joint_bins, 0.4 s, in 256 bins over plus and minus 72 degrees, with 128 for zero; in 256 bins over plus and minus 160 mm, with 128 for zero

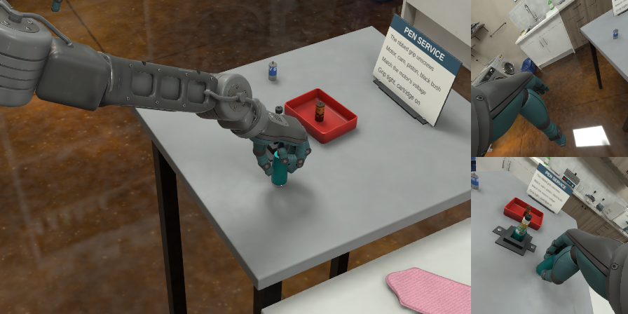R joints 72 109 -103 102 63 -23 37, 369 -662 40, 3 -2 -100, 92 -39 4, 22, tips 16 27 124, 24 64 125, 7 64 125, -10 40 63. L joints 19 -8 -55 119 -21 -114 44, 381 -77 137, 0 0 -100, -100 0 0, 96, tips 15 12 123, 21 -106 124, 4 -106 125, -13 -107 122. Torso joints 402. Camera -370 -1308 916, 53 54 -66, 71 -70 -1

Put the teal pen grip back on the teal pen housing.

127 134 140 133 140 119 117 19 128 128 128 128 127 128 128 128 128 128 128 126 128 128 128 128 128 128 128 255 128 128 128 128 128 128 128 128 128 128 128 128 128
